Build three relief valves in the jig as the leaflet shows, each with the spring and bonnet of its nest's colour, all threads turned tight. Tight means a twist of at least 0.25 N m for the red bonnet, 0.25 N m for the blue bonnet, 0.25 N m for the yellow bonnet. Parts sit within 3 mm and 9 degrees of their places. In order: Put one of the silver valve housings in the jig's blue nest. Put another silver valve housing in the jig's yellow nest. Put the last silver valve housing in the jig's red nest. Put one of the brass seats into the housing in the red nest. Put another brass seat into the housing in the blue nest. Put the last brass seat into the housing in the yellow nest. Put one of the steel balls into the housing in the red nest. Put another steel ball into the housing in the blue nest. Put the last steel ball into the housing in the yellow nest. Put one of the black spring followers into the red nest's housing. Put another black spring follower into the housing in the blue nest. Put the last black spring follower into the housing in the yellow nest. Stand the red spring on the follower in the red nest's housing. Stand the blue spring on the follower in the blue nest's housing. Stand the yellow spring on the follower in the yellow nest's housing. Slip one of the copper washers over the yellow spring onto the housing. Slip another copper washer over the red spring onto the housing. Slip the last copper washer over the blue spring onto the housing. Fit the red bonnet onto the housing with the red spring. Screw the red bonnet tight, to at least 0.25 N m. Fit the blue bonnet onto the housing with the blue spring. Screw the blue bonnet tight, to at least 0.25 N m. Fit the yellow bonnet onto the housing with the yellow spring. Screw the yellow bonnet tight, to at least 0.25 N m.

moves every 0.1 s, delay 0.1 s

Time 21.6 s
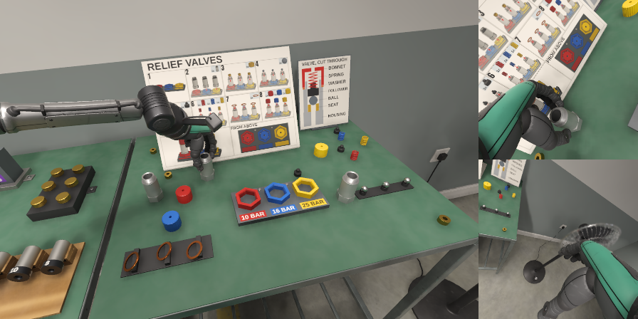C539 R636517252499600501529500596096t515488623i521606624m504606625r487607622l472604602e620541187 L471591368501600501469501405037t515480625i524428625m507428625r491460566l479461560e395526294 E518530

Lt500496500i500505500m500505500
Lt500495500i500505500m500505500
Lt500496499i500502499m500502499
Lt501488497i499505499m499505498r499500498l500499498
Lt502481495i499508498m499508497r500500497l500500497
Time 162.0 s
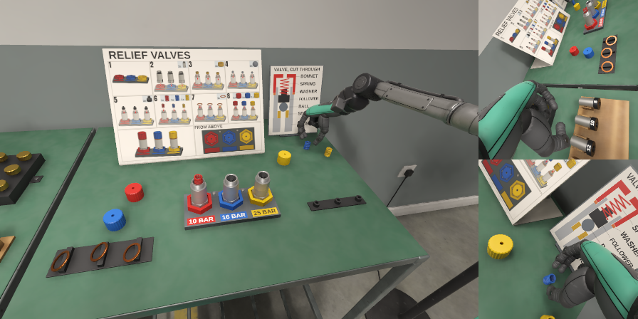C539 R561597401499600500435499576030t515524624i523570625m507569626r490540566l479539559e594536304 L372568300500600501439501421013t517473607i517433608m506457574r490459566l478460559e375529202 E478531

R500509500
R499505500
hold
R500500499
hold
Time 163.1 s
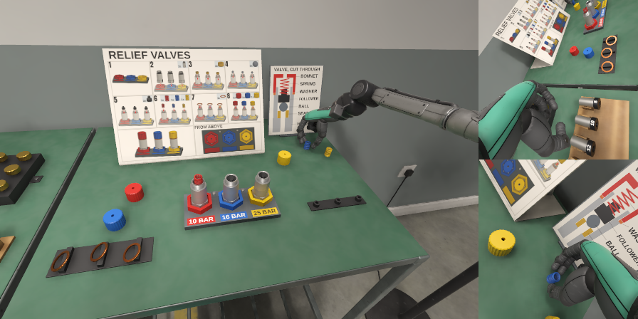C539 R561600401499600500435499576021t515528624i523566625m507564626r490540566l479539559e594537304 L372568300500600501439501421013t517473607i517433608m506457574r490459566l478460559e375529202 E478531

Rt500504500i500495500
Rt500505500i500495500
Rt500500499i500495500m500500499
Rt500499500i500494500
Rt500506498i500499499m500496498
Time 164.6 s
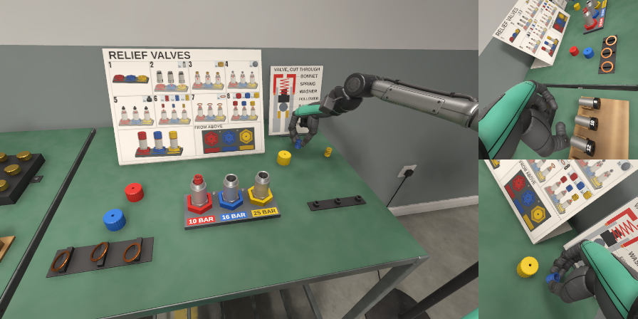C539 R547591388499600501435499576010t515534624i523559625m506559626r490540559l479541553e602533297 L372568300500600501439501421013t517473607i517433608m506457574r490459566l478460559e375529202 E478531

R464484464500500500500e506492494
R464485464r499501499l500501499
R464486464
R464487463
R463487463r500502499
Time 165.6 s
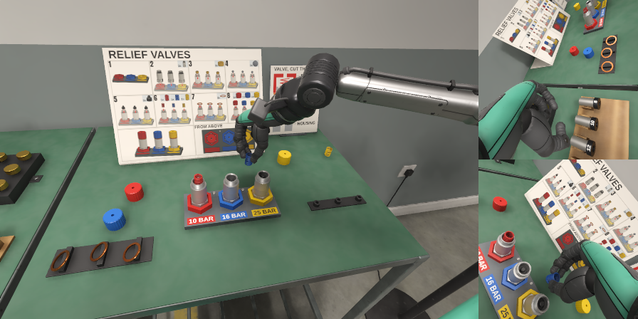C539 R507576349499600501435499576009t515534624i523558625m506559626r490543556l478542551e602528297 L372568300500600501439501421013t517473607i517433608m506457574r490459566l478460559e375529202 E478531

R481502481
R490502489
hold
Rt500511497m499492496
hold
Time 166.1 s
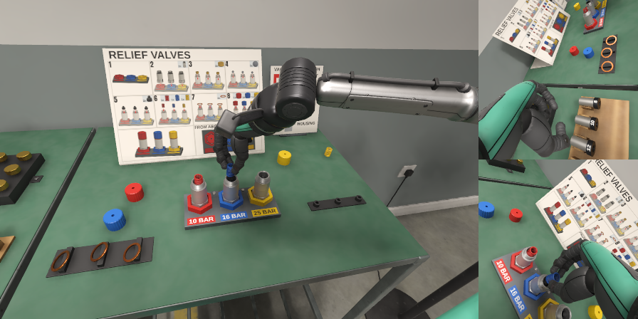C539 R499577340499600500435499576009t515534624i523558625m506559626r490543556l478542551e598526300 L372568300500600501439501421013t517473607i517433608m506457574r490459566l478460559e375529202 E478531

R500500500
R501502500499500500500
R502504501
R501505501
R500505500
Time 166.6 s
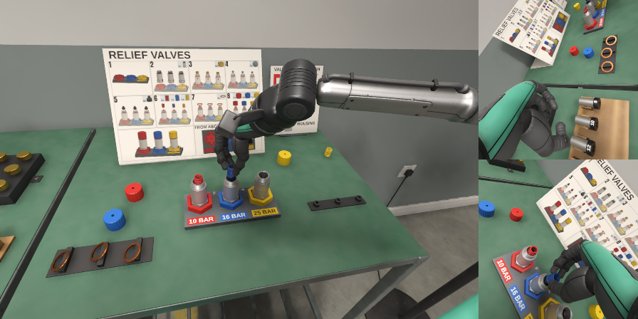C539 R499577341499600499435500576009t515533624i523558625m506558625r490543556l478542551e598526300 L372568300500600501439501421013t517473607i517433608m506457574r490459566l478460559e375529202 E478531

R500505499
R500506499
R500506500
R500505500
R500504500
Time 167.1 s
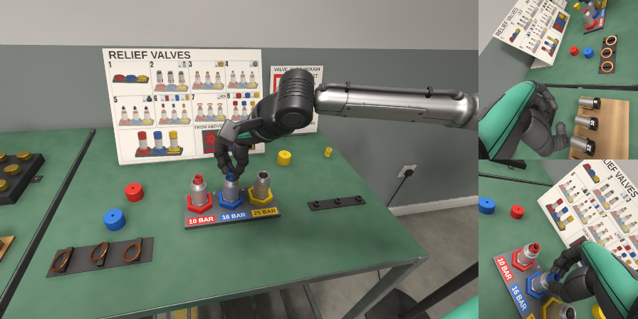C539 R499581341499600499435500576009t515533624i523558625m506558625r490543556l478542551e598527300 L372568300500600501439501421013t517473607i517433608m506457574r490459566l478460559e375529202 E478531

R500503500
hold
hold
hold
Rt500506498i500498499m500496498
R501499499t500501500i500499500m500499500
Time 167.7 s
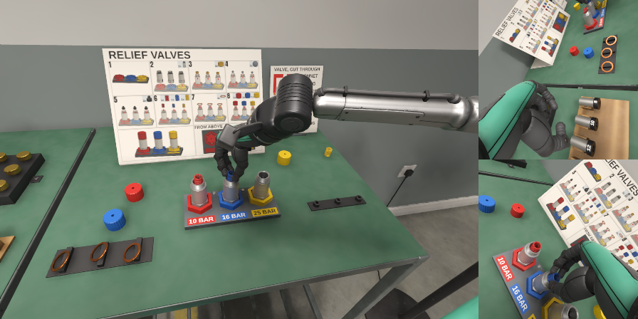C539 R499582341499600499435500576009t515533624i523558625m506558625r490543556l478542551e598527300 L372568300500600501439501421013t517473607i517433608m506457574r490459566l478460559e375529202 E478531

Rt500499500i500501500m500501500
R500499500t500499500i500502500m500502500
Rt500498500i500503500m500502500
Rt500498500i500503500m500503500
Rt500495500i500506501m500507500r500498504l500498502
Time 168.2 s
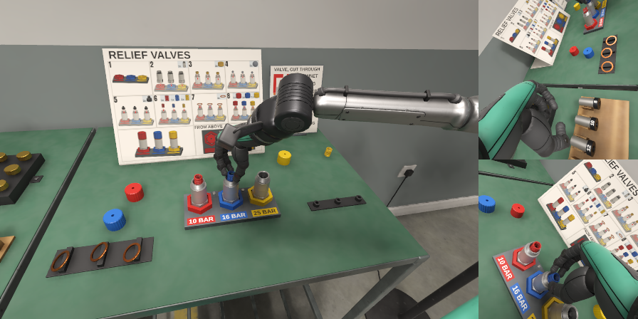C539 R499582341499600499435500576014t515531625i523560625m506560625r490543556l478542551e598527300 L372568300500600501439501421013t517473607i517433608m506457574r490459566l478460559e375529202 E478531

Rl501498503
Ri500504500r500498507l501498505
Rr500500504l500500504
R502498501i500502500r500500504l500500502
R511493507t500497500i500503500m501503500l500500502
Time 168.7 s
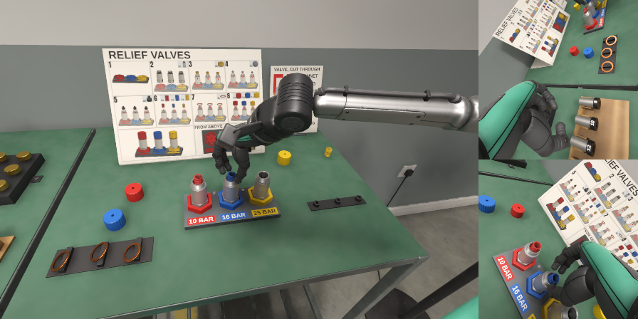C539 R499582341499600499435500576025t515526625i523567625m506567625r490541562l479539556e598527300 L372568300500600501439501421013t517473607i517433608m506457574r490459566l478460559e375529202 E478531

R521489514r500500502
R532492522r500500502l500500502
R540498527
R544503530r500499501
R545505531l501500501
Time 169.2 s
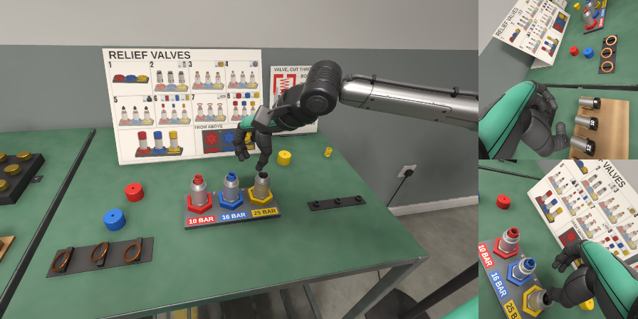C539 R512579350499600499435500576031t515524625i523569625m507570625r490541566l478539559e605530294 L372568300500600501439501421013t517473607i517433608m506457574r490459566l478460559e375529202 E478531

R545507532
R545507532
R545509531
R545510531e504500497
R544511531e500499499
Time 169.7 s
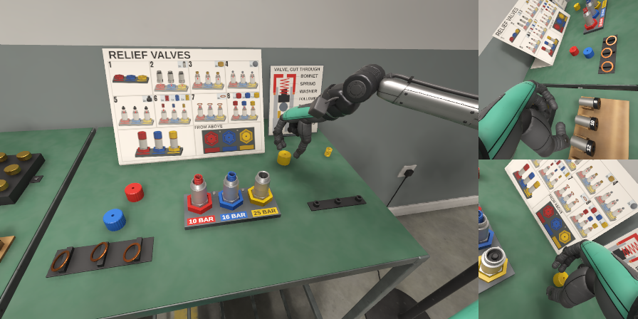C539 R537583367498600499435500576031t515524625i523569625m507570625r490540566l479539560e610533287 L372568300500600501439501421013t517473607i517433608m506457574r490459566l478460559e375529202 E478531

R544510531e498500503
R544512530
R543513530
R539512528
R535512525
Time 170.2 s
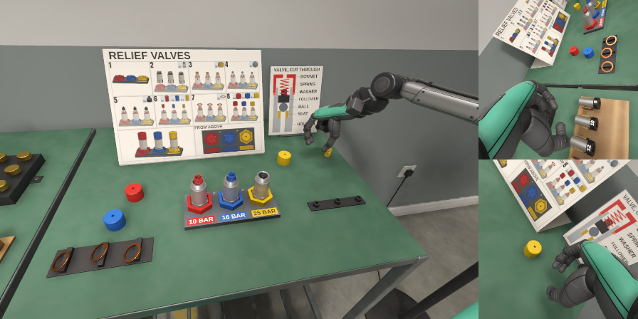C539 R562589384498600499435500576031t515524625i523569625m507570625r490540566l479539560e608534290 L372568300500600501439501421013t517473607i517433608m506457574r490459566l478460559e375529202 E478531

R529512520
R522511515
R512507508
hold
hold
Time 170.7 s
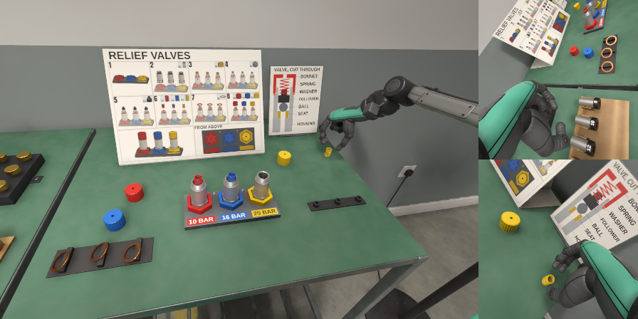C539 R576595393499600500435500576031t515524625i523569625m507570625r490540566l479539560e604536295 L372568300500600501439501421013t517473607i517433608m506457574r490459566l478460559e375529202 E478531

hold
R500503500
R500507500501501499500
R500510500
R500510499500500500500
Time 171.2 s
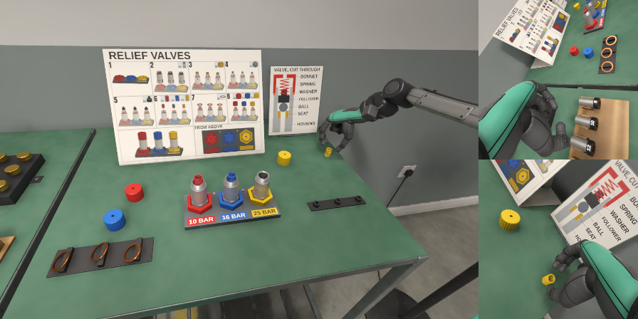C539 R576597393500600500435500576031t515524625i523569625m507570625r490540566l479539560e604536295 L372568300500600501439501421013t517473607i517433608m506457574r490459566l478460559e375529202 E478531

R499507500
R500504500
R500502500
hold
hold
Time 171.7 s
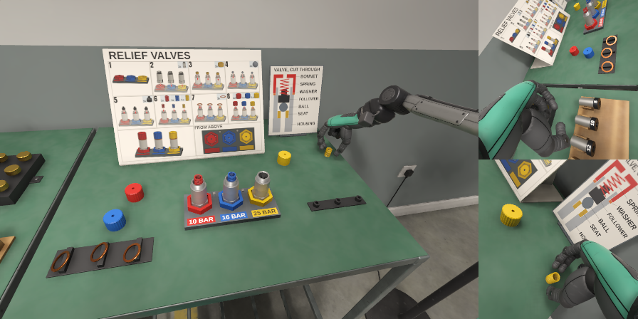C539 R576601393500600500435500576031t515524625i523569625m507570625r490540566l479539560e603537296 L372568300500600501439501421013t517473607i517433608m506457574r490459566l478460559e375529202 E478531

hold
Rt500506500i500496500m500495500
R500500500
Rt500506500i500496500m500495500
Rt500505500i500495500m500494500
Rt500505500m500495500
Rt500505500i500495500m500494500
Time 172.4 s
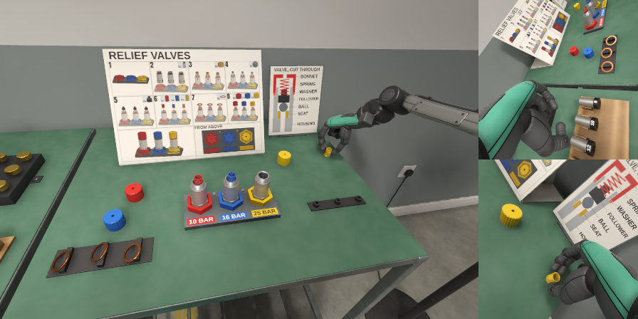C539 R576601393500600500435500576018t515531625i523564625m507564626r490540566l479539560e603537296 L372568300500600501439501421013t517473607i517433608m506457574r490459566l478460559e375529202 E478531

Rt500505500i500495500m500494500
Rt500500499i500495500m500500499
Rt500505498i500499499m499498498
Rt501511497i499498499m499496498r500500498l500500498
Rt501511497r500500497
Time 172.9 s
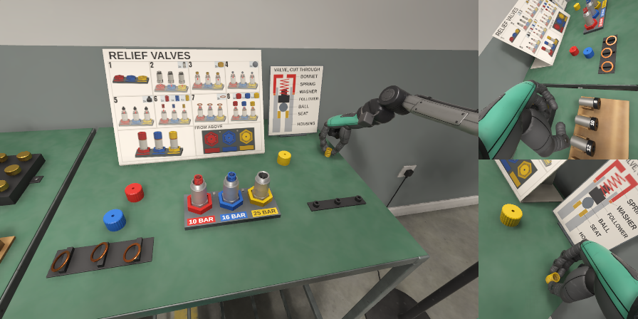C539 R576601393500600500435500576012t515532625i524559626m507560625r490540566l479539560e603537296 L372568300500600501439501421013t517473607i517433608m506457574r490459566l478460559e375529202 E478531

Ri499497499r500500497l501500497
R499498498500501500500t500508498m500495498r500500497
R492491492500504500500i500495498r500500497l501500498e508494492
R483482486500507500500r500500497l500500498e513491485
R474477478500508500500e516493480
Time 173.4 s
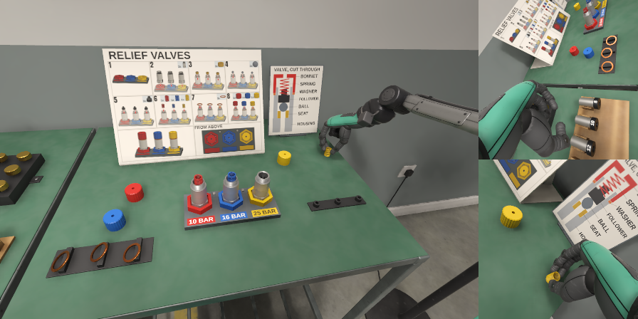C539 R574599392500600500437500578010t515535624i524560625m506560626r490540562l479539556e605536294 L372568300500600501439501421013t517473607i517433608m506457574r490459566l478460559e375529202 E478531

R468477471500508500500t500510497i499496499m500495498r500500497l500500498
R464480468500508500500t500511497m500494498l500501498
R461481467500508500500t500512496r500501498l500501498
R460482467500508500500i499495498m500494497l500501498
R460483466499509500500r499501499
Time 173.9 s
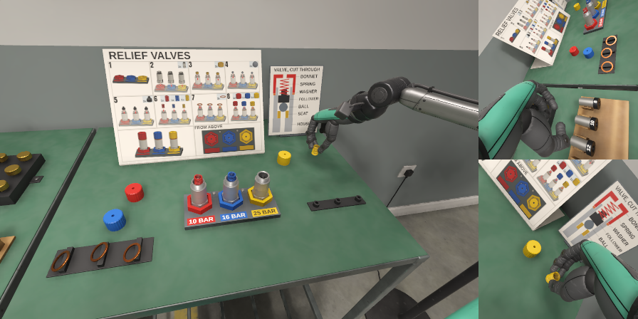C539 R556588377500600501450499586009t515535624i524560625m506560626r490540558l479540553e612534285 L372568300500600501439501421013t517473607i517433608m506457574r490459566l478460559e375529202 E478531

R460484465499509500500
R460485465500508500500r500501499l500501499
R459486466500508500500
R459487466499508500500
R462490468499508501500r499501499e488488517
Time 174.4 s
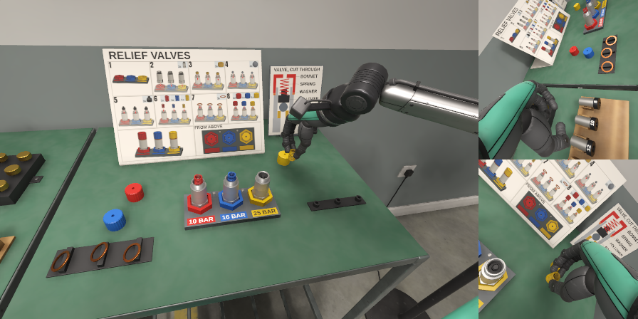C539 R534579358500600501464499593009t515535624i524560625m507560625r490541557l478542551e612533285 L372568300500600501439501421013t517473607i517433608m506457574r490459566l478460559e375529202 E478531

R466493471499509501500
R473497477500509500500
R479502483500508500500
R488502491
R496501497499501500500
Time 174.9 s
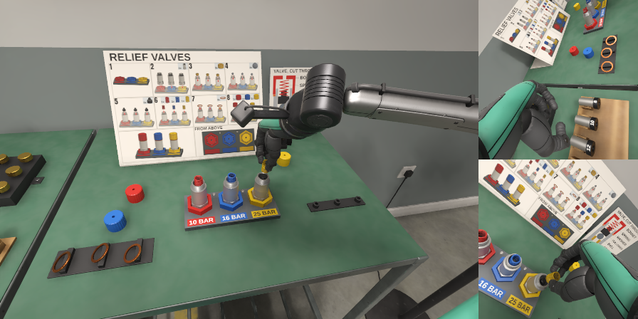C539 R517577345500600501479499598009t515535624i524560625m507560625r490542556l478542551e604529295 L372569300500600501439501421013t517473607i517433608m506457574r490459566l478460559e375530202 E478531

hold
R501499500
hold
hold
hold
R499499500
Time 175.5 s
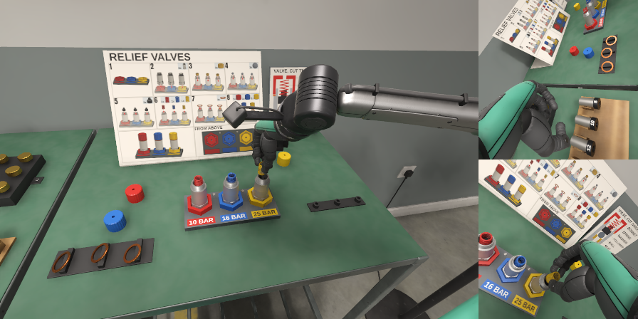C539 R516577344500600500480500598009t515535624i524560625m507560625r489542556l478542551e603528295 L372569300500600501439501421013t517473607i517433608m506457574r490459566l478460559e375530202 E478531

hold
hold
hold
R503501501500501501500
R505503501499501501500
R504502501499501501500
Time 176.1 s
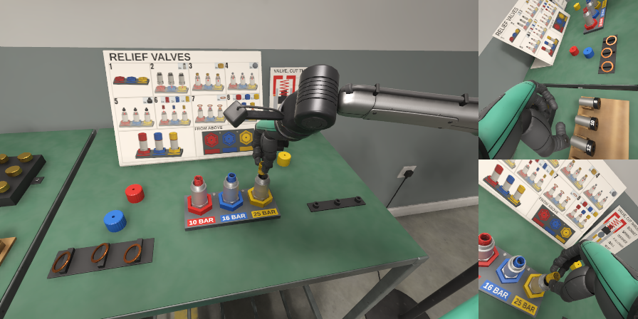C539 R516578344499600500481500598009t515535624i524560625m507560625r489542556l478542551e603529295 L372569300500600501439501421013t517473607i517433608m506457574r490459566l478460559e375530202 E478531

hold
R500500500
hold
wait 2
R500502500
R500504500
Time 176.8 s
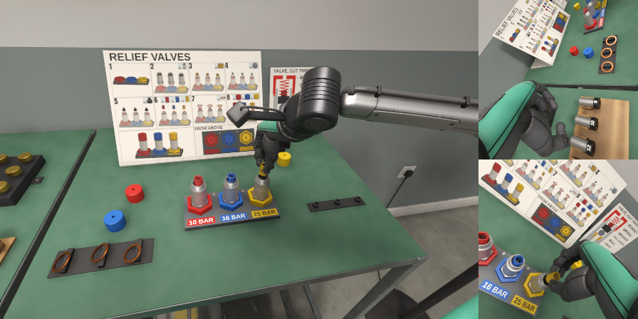C539 R517578344499600499481500598009t515535624i524560625m507560625r489542556l478542551e604529295 L372569300500600501439501421013t517473607i517433608m506457574r490459566l478460559e375530202 E478531

hold
R501501500
R501503500
R500505499
R500506499
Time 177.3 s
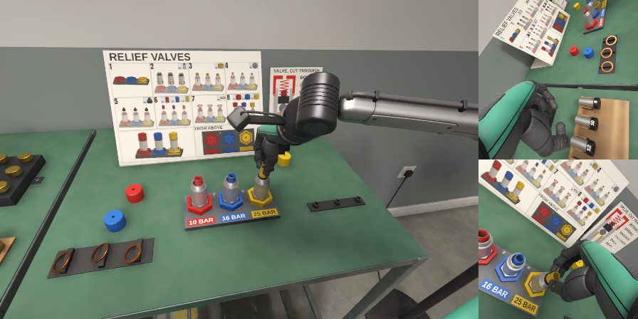C539 R517580344499600499481500598009t515535624i524560625m507560625r489542556l478542551e604530295 L372569300500600501439501421013t517473607i517433608m506457574r490459566l478460559e375530202 E478531

R500506500
R500504500
R500502500
R500501500
hold
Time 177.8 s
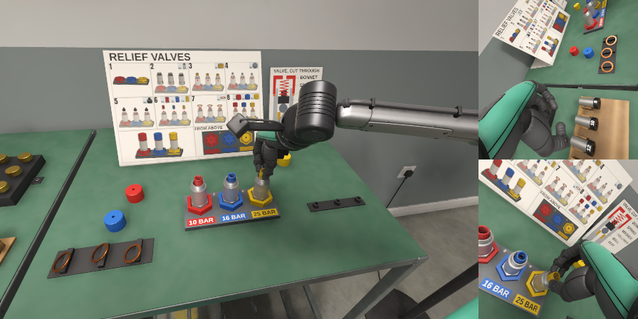C539 R517583344499600499481501598009t515535624i524560625m507560625r489542556l478542551e604530295 L372569300500600501439501421013t517473607i517433608m506457574r490459566l478460559e375530202 E478531

hold
R500499500t500508498i499496499m500495499r500501500
R500498500t500503499i500499499m500498499r500501500
Rt500499500i500501500m500501500r500499500
Rt500499500i500501500r500499500
Rt500499500i500502500m500502500
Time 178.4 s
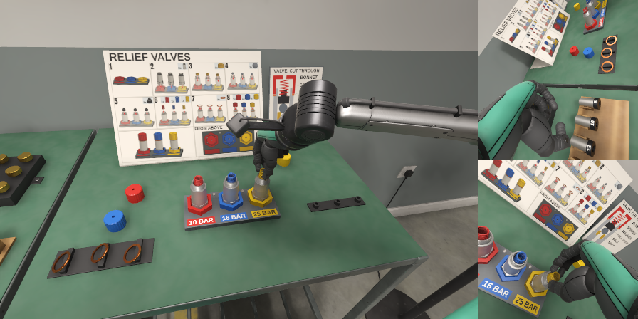C539 R517582344499600499481500598011t515534625i524561625m507560626r490543556l478542551e604530295 L372569300500600501439501421013t517473607i517433608m506457574r490459566l478460559e375530202 E478531

Rt500498500i500503500m500502500
Rt500493499i500506500m500506499r500500501l500499501
Rt500494500m500505500r500498503
Ri500503500r500499506l501498505
Rr500499504l501499504
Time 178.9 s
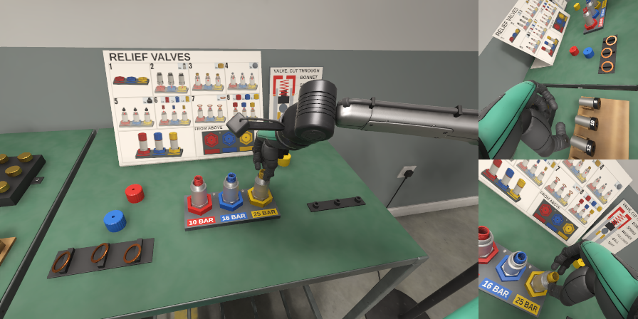C539 R517582344499600499481500598023t515528624i524566625m507566625r490541557l478541551e604530295 L372569300500600501439501421013t517473607i517433608m506457574r490459566l478460559e375530202 E478531

Rr500499503
Rt500496501i499506502m499497497r500500502l500500502
Rt500484502i497518503m498484486r500500502
Rt500471501i494530501m499477467r500500502l500500502
Rt500468497i495529497m500484462r500500502
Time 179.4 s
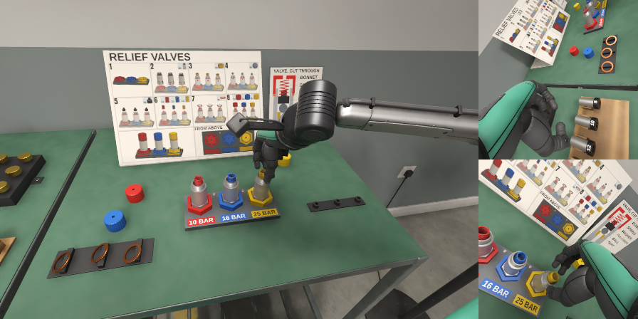C539 R517582344499600499481500598032t515521626i523575627m505560620r490540563l478540556e604530295 L372569300500600501439501421013t517473607i517433608m506457574r490459566l478460559e375530202 E478531

Rt500477496i494519495m501494467r500500502l500500502
Ri496508497m501500484
Rm501500492r500500501
Rl501500501
R499498499t500503501i500497501l501499501
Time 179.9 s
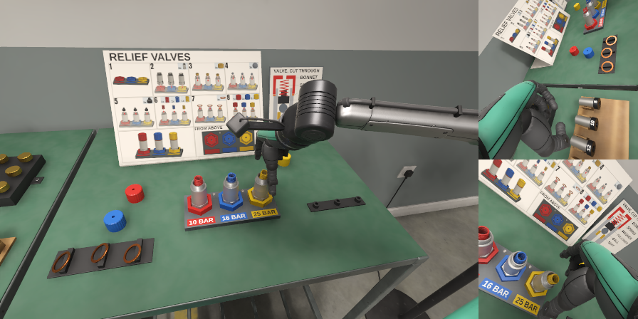C539 R517582344499600499481500598070t515488623i515602625m506544576r490540566l478540559e604530295 L372569300500600501439501421013t517473607i517433608m506457574r490459566l478460559e375530202 E478531

R492491495500498499500t500509502i500491501e496493505
R483484490500497499500t500511501i500488500e490488510
R472484484500496500500t500512500i500490496e482487515
R463487479500496500500t500509497i500491489e476485519
R459492475500496500500t500509492i500489483e469485522
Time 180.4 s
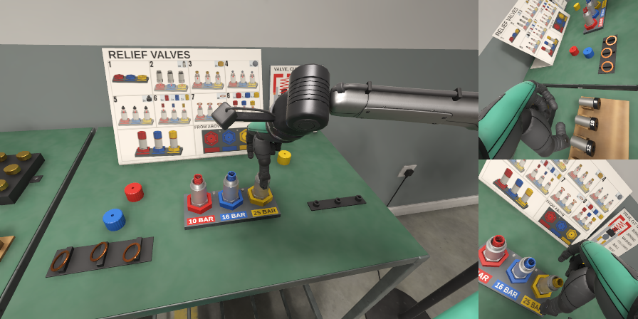C539 R510576340499600499478500597052t515500625i515589625m506544574r490540566l479539560e600526298 L372568300500600501439501421013t517473607i517433608m506457574r490459566l478460559e375529202 E478531

R457496474499496500500t501512484i501493488e463485522
R455500474499496500500t501510485i501497493
R455503474500496500500t500504492i500499498
R456505474500496500500t499500499
R457509474499496500500t499503500i500496499m500500498r500501499l500500499
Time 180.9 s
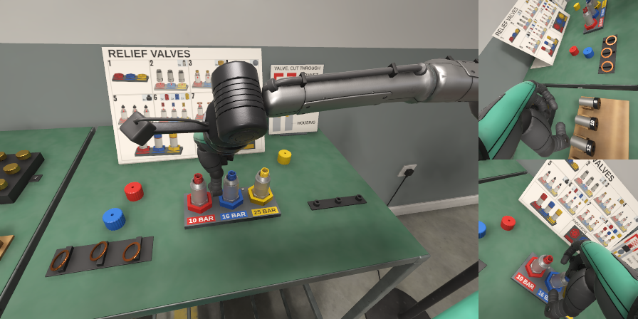C539 R486574326500600499470501595031t516515608i516578608m506544574r490540566l479539560e579518310 L372568300500600501439501421013t517473607i517433608m506457574r490459566l478460559e375529202 E478531

R457513475499496501500t500501500i500499500m500499500r500501500l500501500e452499511
R458517476500496501500t501504498i501497499m500500499r500500499l500500499e453500508
R462523477500496500500t501500498i500502500m500500501r500500501l500500501e453504505
R466528479500497500500
R473531484499497501500
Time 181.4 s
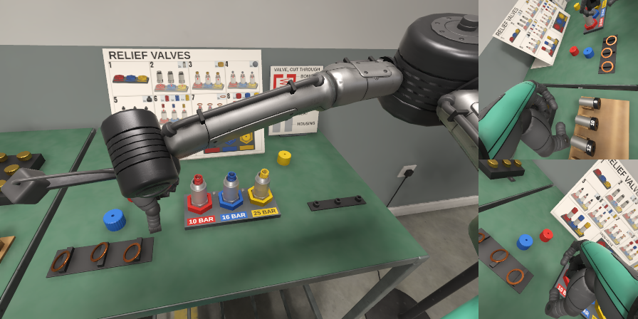C539 R463583313501600498463502593027t516518607i517576607m506544574r490540565l479539559e552518316 L372568300500600501439501421013t517473607i517433608m506457574r490459566l478460559e375529202 E478531

R480532489499496501500
R489530494500496500500
R496524497500496500500
R499514499
hold
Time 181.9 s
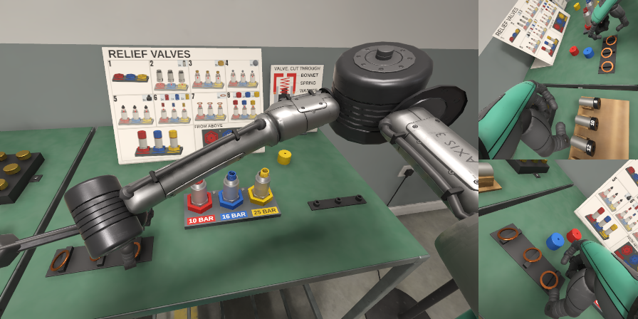C539 R454599307501600498457503590029t516517607i516578607m506544574r490540566l478539560e540526316 L372568300500600501439501421013t517473607i517433608m506457574r490459566l478460559e375529202 E478531

hold
hold
R500502499496500499500e501500500
R500506498492500497500e500501500
R500509499
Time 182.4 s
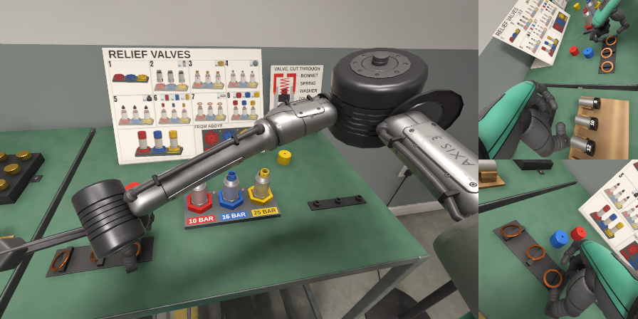C539 R454601307502600493457507590029t516517607i516578607m506544574r490540566l478539560e540527317 L372568300500600501439501421013t517473607i517433608m506457574r490459566l478460559e375529202 E478531

R500510499
R500507500
R500504500
hold
hold
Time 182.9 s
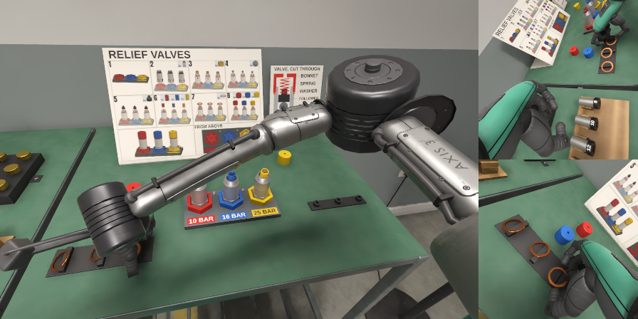C539 R454605307504599490457510590029t516517607i516578607m506544574r490540566l478539560e539529317 L372568300500600501439501421013t517473607i517433608m506457574r490459566l478460559e375529202 E478531

R501500500
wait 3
R500500500t500505500i500495500
hold
Ri500495500
Rt501502500i501495500
Ri501495500
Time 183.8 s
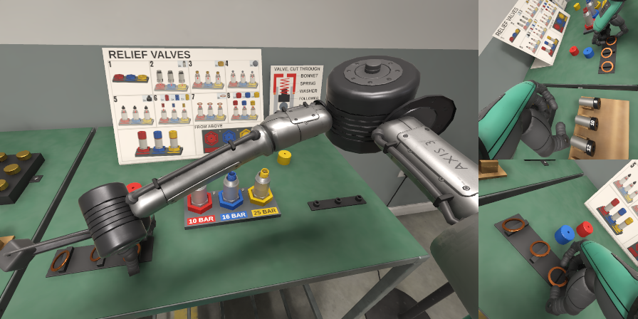C539 R454606307504599490457510590022t516521607i517573607m506544574r490540566l478539560e539529317 L372568300500600501439501421013t517473607i517433608m506457574r490459566l478460559e375529202 E478531

Rt500501500i500495501
Rt500503500i500495501
Rt500501499i500499499m500500499r500500499l500500499
R500500500499500500500t500503499i501498498m500500497r500500497l501500497
hold
